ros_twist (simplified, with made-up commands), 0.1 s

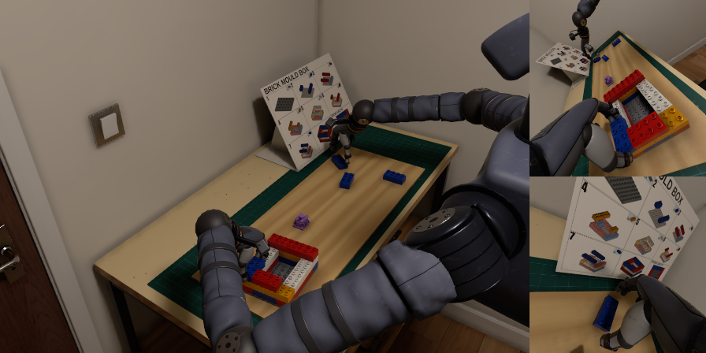R 674 -413 54, 0 0 -100, 87 -49 0, 80, tips 15 -1 124, 23 94 125, 7 94 125, -10 40 66, -21 39 60. L 516 174 70, 1 -2 -100, -22 97 -2, 58, tips 15 -8 124, 24 -81 125, 7 -81 124, -10 -42 56, -22 -42 51. Camera -76 727 852, 58 -60 -55, -73 -68 -4

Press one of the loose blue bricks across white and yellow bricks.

right_twist: {linear: {x: -0.001, y: -0.002, z: -0.078}, angular: {x: 0.00, y: 0.00, z: 0.00}}
right_gripper: {position: 0.069}
right_thumb: {thumb_x: 0.000, thumb_y: 0.036, thumb_z: 0.000}
right_index: {index_x: 0.000, index_y: -0.031, index_z: 0.000}
right_middle: {middle_x: 0.000, middle_y: -0.026, middle_z: 0.000}
right_ring: {ring_x: 0.000, ring_y: 0.000, ring_z: 0.000}
right_little: {little_x: 0.000, little_y: 0.000, little_z: 0.000}
left_twist: {linear: {x: -0.004, y: -0.001, z: 0.084}, angular: {x: 0.00, y: 0.00, z: 0.00}}
left_gripper: {position: 0.043}
left_thumb: {thumb_x: -0.011, thumb_y: 0.170, thumb_z: 0.033}
left_index: {index_x: 0.008, index_y: -0.082, index_z: 0.014}
left_middle: {middle_x: 0.003, middle_y: -0.065, middle_z: 0.014}
left_ring: {ring_x: 0.000, ring_y: 0.000, ring_z: 0.000}
left_little: {little_x: 0.000, little_y: 0.000, little_z: 0.000}
